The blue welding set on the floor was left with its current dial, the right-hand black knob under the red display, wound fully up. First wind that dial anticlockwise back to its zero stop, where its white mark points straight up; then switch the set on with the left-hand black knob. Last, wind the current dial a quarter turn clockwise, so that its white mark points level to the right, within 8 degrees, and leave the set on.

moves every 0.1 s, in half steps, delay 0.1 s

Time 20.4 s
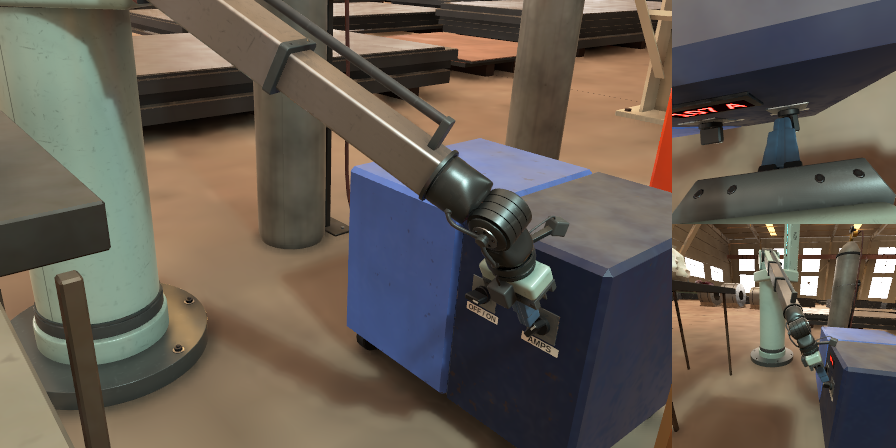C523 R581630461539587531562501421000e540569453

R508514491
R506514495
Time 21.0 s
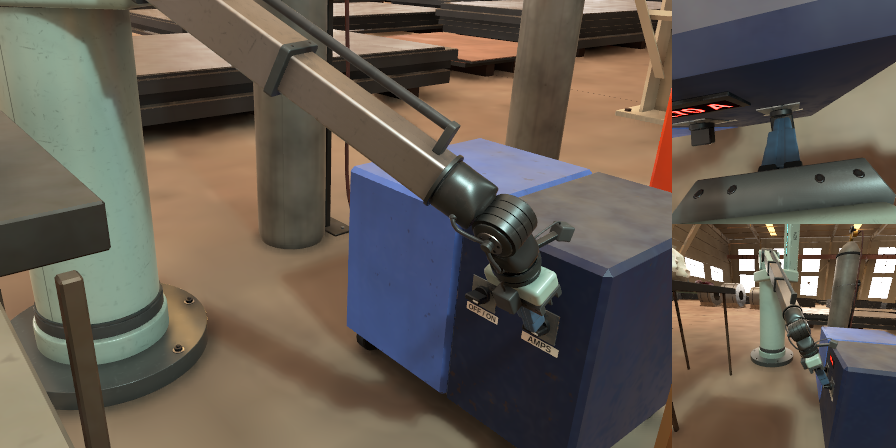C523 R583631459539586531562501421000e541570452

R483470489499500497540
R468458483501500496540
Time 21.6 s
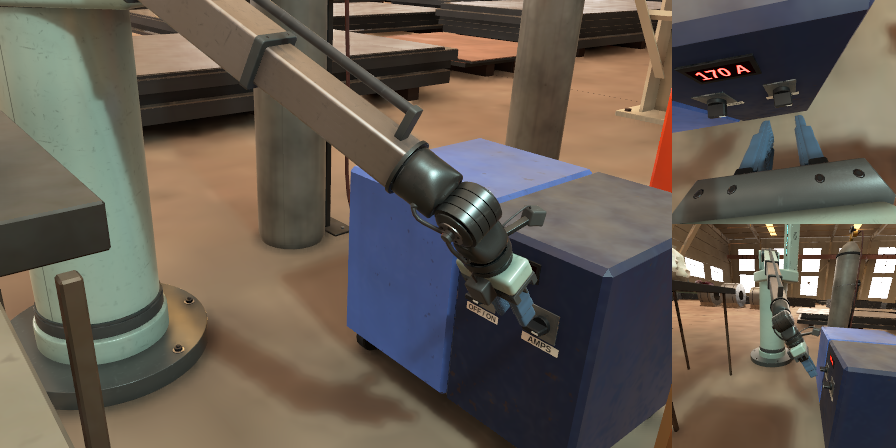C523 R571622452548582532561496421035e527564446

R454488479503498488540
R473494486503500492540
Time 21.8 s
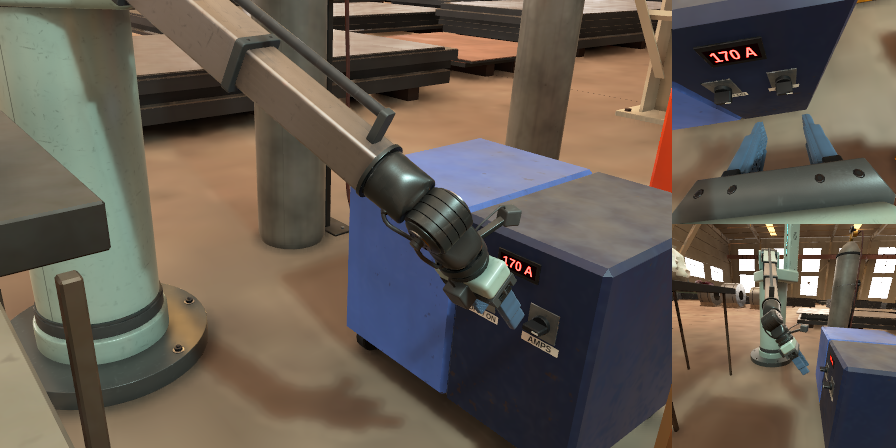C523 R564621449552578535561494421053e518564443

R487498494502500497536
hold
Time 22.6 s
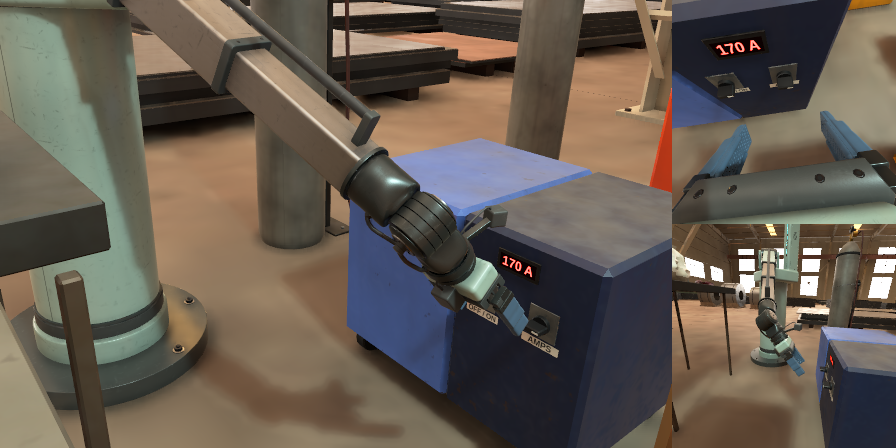C523 R562620448554576535561493421093e513565441

hold
hold
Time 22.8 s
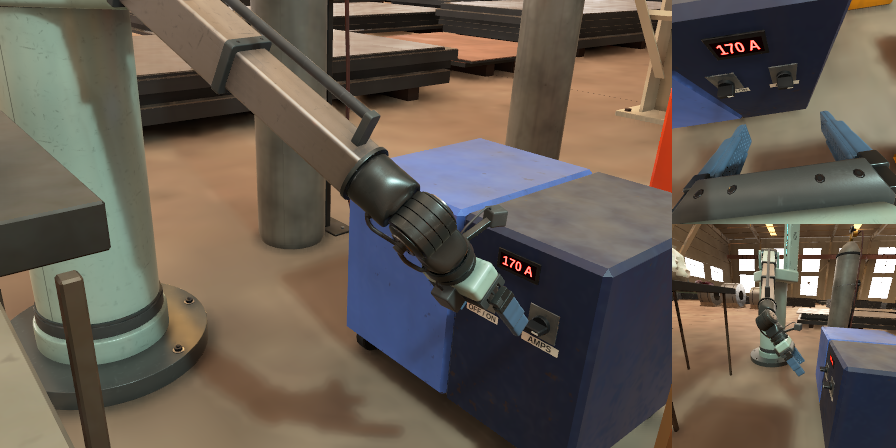C523 R562620448554576535561493421093e513565441

hold
hold
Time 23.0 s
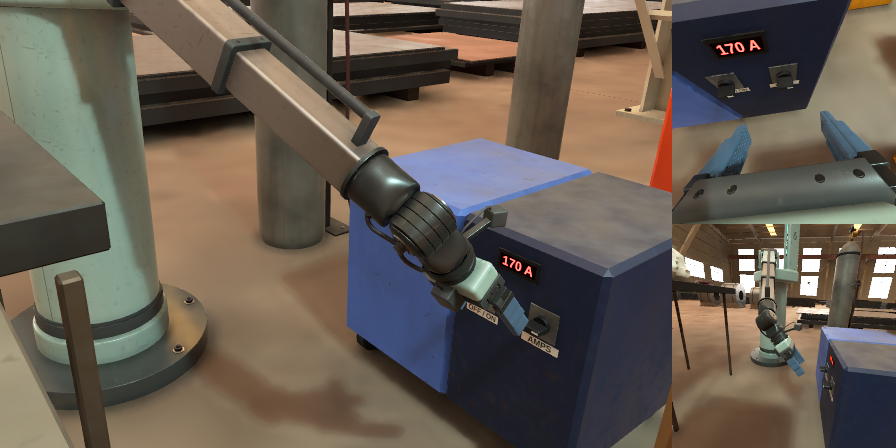C523 R562620448554576535561493421093e513565441

done
